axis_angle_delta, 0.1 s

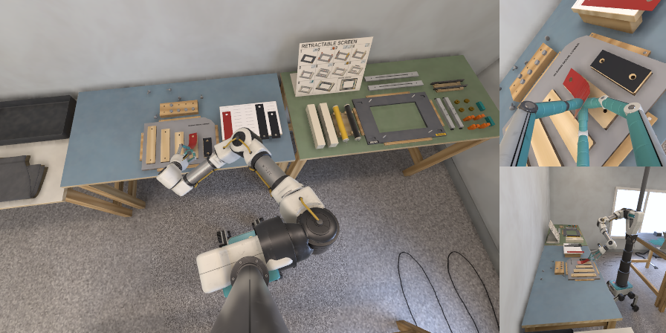R 611 141 77, 70 -27 -66, -69 -2 -72, 0, tips 0 -5 198, 4 3 198, -3 3 198. Base. Camera 31 -18 1136, 34 -11 -93, -30 -95 0

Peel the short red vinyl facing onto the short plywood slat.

position: -1.3 -0.3 -2.6; rotation: -0.17 -0.96 0.22 10.2; gripper: 2.7; thumb: 0.0 2.0 -0.9; index: -2.3 -1.4 -1.3; middle: 2.4 -1.4 -1.3
base: 0.0 0.0 0.0
